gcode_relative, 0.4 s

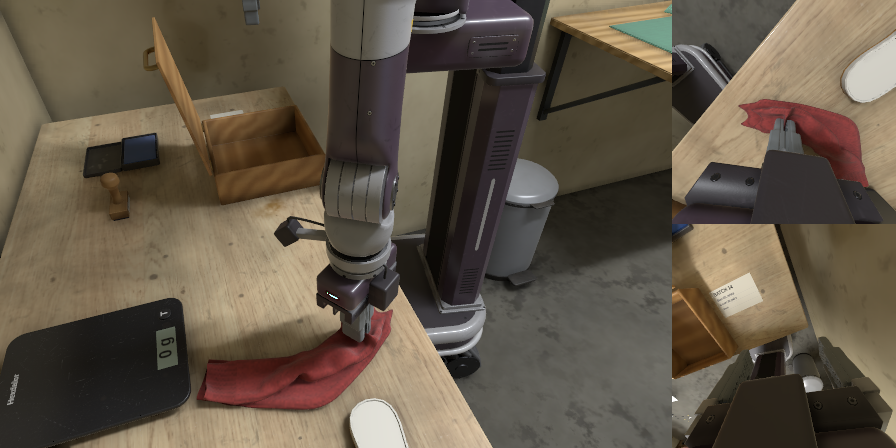R 329 -197 208, 0 0 -100, 0 -100 0, 94. L 201 528 29, 0 -1 -100, 67 74 -1, 4. Base. Camera 256 887 519, -7 -75 -66, -99 11 -2

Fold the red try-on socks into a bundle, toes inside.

T2 G91 G1 X-3.3 Y-9.3 Z-9.4 A0.1 B0.1 C0.3 S29.9
